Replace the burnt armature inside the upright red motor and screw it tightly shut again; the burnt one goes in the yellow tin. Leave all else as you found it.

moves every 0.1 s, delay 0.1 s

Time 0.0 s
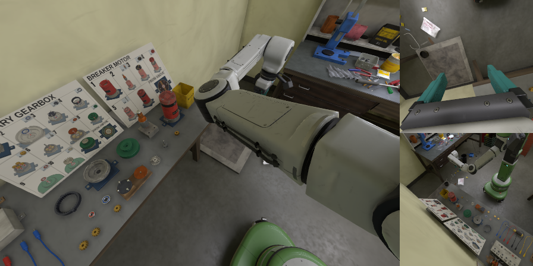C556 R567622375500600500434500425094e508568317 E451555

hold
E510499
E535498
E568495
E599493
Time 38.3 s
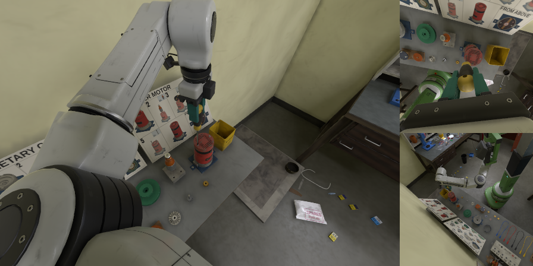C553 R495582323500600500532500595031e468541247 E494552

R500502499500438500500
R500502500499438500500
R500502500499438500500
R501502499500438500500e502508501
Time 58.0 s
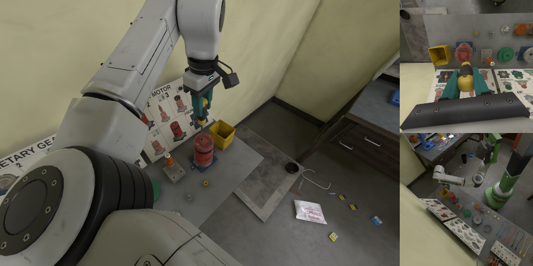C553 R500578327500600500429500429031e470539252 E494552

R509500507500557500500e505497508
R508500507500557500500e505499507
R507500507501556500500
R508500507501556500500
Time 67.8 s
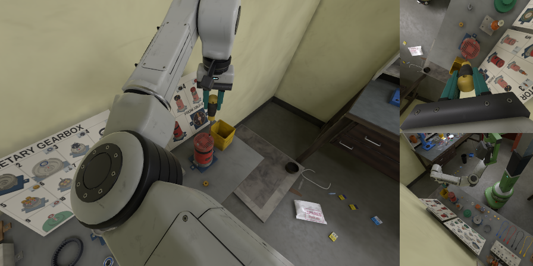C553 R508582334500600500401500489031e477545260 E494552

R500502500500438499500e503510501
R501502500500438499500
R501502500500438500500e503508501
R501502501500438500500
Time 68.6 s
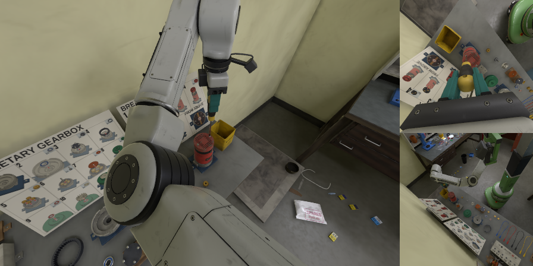C553 R508582334500600500521500402031e480552262 E494552

R501495501500462500500
R500490501500489499500e496487500
R500489500501522499500e485465494
R500493499501547500500e482453492
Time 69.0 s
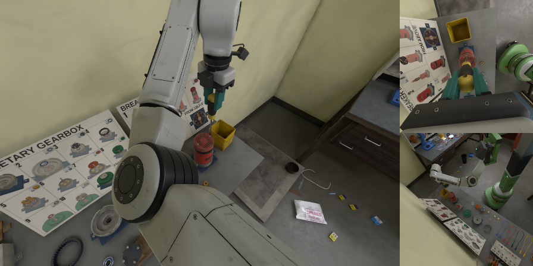C553 R508580334500600500565500424031e479547262 E494552

R500497498500559500500e488464494
R500498499499561500500
R500499499500560500500
R500499499500559500500
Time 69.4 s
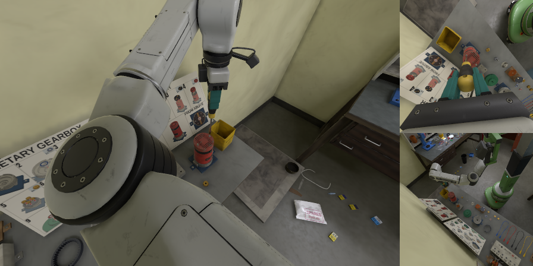C553 R508578334500600500487500401031e476538260 E494552

R500500499500559500500
R500500499500559500500
R500499499500558500500
R500499499500558500500
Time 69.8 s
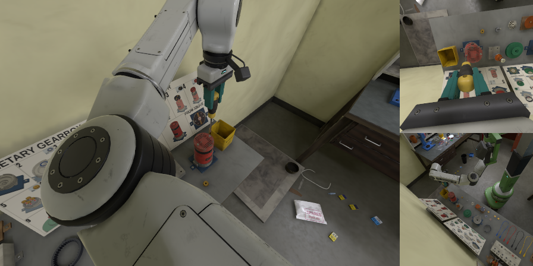C553 R508578334500600500417500445031e476538260 E494552

R500499500500559500500
R499500500500561500500
R499499500500560500500e501502501
R500499500500559500500
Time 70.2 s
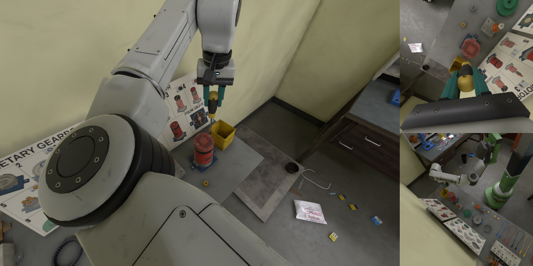C553 R508578334500600500402500517031e476538260 E494552

R500499500501559500500
R500500500501559500500
R500500500500558500500
R500499500500558501500
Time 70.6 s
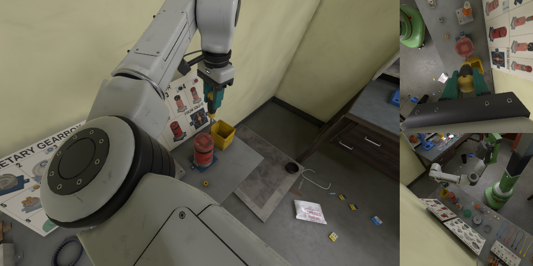C553 R507578334500600500458500591031e476538260 E494552

R500499500500559500500e501501501
R500499500500560500500
R501500501500561500500
R500499501501560500500
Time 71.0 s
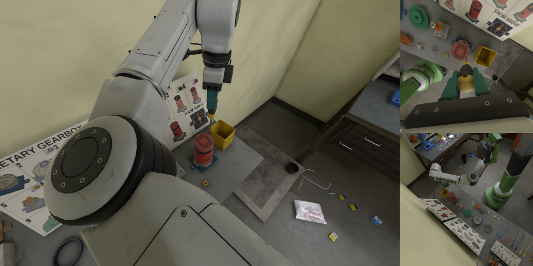C553 R507579334500600500532500595031e476538260 E494552

R500499500501550500500
R500499499500528500500
hold
hold
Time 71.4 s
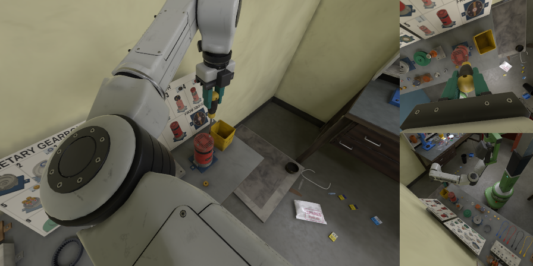C553 R508579334500600500585500553031e476538260 E494552

R500508500
R501515500500496500500
R500512500500475500500e499504498
R500503499500453500500e498497498
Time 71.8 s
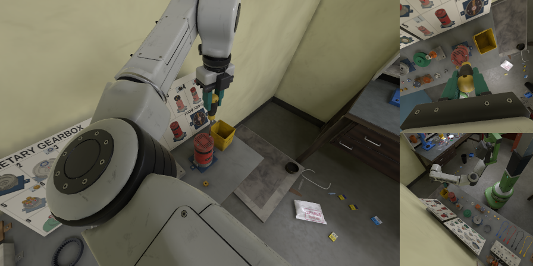C553 R508582334500600500584500555031e476540260 E494552

R500502499500441500500
R500502499500438500500e500502500
R500502499500438500500
R500502500500438500500
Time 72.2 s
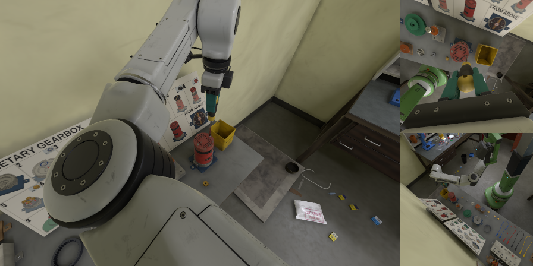C553 R508582334500600500522500597031e475539259 E494552

R500502500500438500500e502508501
R500502500500438499500
R500502499500438499500e501507500
R501502499500438500500
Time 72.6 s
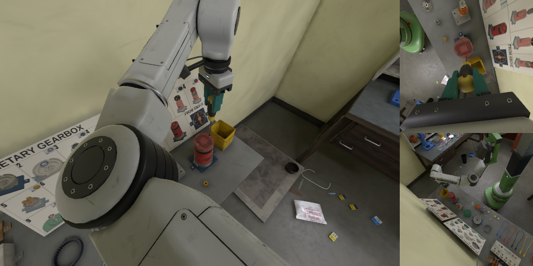C553 R507582334500600500430500571031e476542260 E494552

R501502500500438500500
R501502500500438499500e503509502
R500502500500438499500
R500502500500438499500e503508502
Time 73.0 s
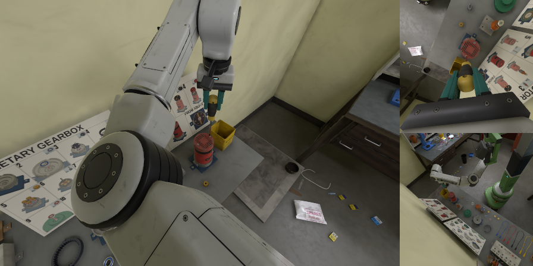C553 R508582334500600500400500501031e477545260 E494552

R501502500500437499500
R501502500500437499500
R501502501500438500500e504509502
R501502501500438499500
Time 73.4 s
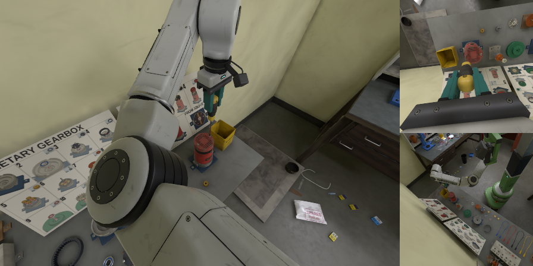C553 R508582334500600500446500416031e479549261 E494552

R500502500500438499500
R500502500501438499500e504511501
R500502501501438500500
R500501501500442500500
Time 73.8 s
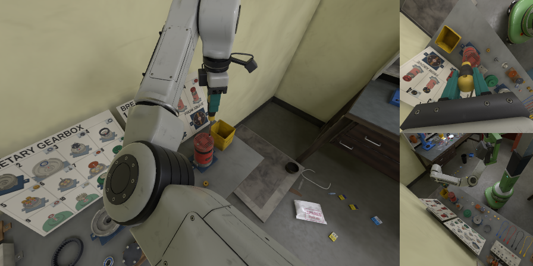C553 R508582334500600500522500402031e480552262 E494552

R500496501500463500500e500499500
R500490500501489499500e493484498
R501488500501522499500e485466493
R501493499501547500500e484453494
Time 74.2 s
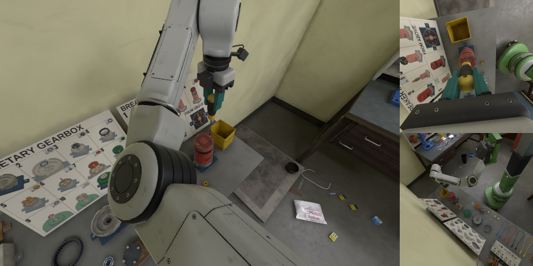C553 R508579334500600500565500424031e479547262 E494552

R499497499500558500500e489467494
R499498498500561500500
R500499499500561500500
R500499499500559500500
